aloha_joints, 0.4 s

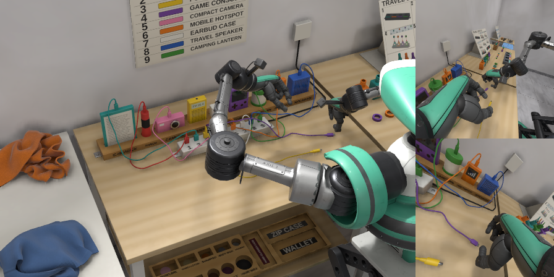R joints 105 38 -106 115 50 -83 102, 513 -94 54, 0 0 -100, 95 -31 0, 18, tips 17 23 106, 17 69 107, 6 44 74, -10 40 66, -21 39 60. L joints 109 54 -96 86 148 -70 -14, 491 119 226, -57 -42 -70, -60 80 1, 11, tips 16 -28 125, 15 -65 126, 6 -43 74, -10 -41 66, -21 -39 60. Torso joints 201. Base. Camera -655 897 1324, 67 -30 -67, -41 -91 1
[1.909, 0.944, -1.681, 1.506, 2.579, -1.227, -0.249, 0.11, 0.016, -0.028, 0.125, 0.015, -0.065, 0.126, 0.006, -0.043, 0.074, -0.010, -0.041, 0.066, -0.021, -0.039, 0.060, 1.825, 0.668, -1.844, 2.015, 0.880, -1.444, 1.782, 0.19, 0.017, 0.023, 0.106, 0.017, 0.069, 0.107, 0.006, 0.044, 0.074, -0.010, 0.040, 0.066, -0.021, 0.039, 0.060, 0.201, 0.000, 0.000, 0.000]

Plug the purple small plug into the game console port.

[1.882, 0.923, -1.667, 1.475, 2.616, -1.259, -0.279, 0.12, 0.016, -0.028, 0.125, 0.015, -0.065, 0.125, 0.006, -0.043, 0.075, -0.010, -0.041, 0.066, -0.021, -0.039, 0.059, 1.808, 0.667, -1.854, 2.001, 0.861, -1.433, 1.790, 0.11, 0.018, 0.029, 0.105, 0.018, 0.062, 0.106, 0.006, 0.044, 0.072, -0.010, 0.040, 0.064, -0.021, 0.039, 0.058, 0.201, 0.000, 0.000, 0.000]
